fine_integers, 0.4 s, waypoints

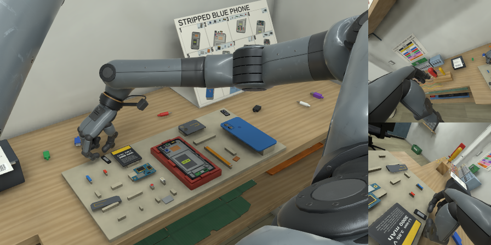R 684 -231 22, 1 -1 -100, 41 91 -1, 4, tips 17 31 108, 25 61 109, 6 44 75, -13 40 66. L 517 194 447, 0 0 -100, -100 0 0, 96, tips 17 13 122, 29 -106 123, 6 -107 125, -18 -107 121. Base. Camera 125 413 662, 36 -76 -55, -90 -43 1
68447,-23079,2168,6582,30623,-168,435,1670,3147,10799,2519,6083,10942,560,4380,7462,-1314,4050,6614,51676,19396,44657,22211,-22212,-2,9600,1685,1262,12196,2906,-10596,12350,560,-10688,12460,-1799,-10704,12098,0,0,0

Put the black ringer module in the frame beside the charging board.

68022,-23054,1447,6586,30620,-169,433,1680,3154,10800,2473,6094,10937,560,4386,7394,-1334,4049,6576,51677,19400,44660,22209,-22214,6,9600,1684,1262,12196,2906,-10596,12350,560,-10688,12460,-1800,-10704,12098,-3,-3,0
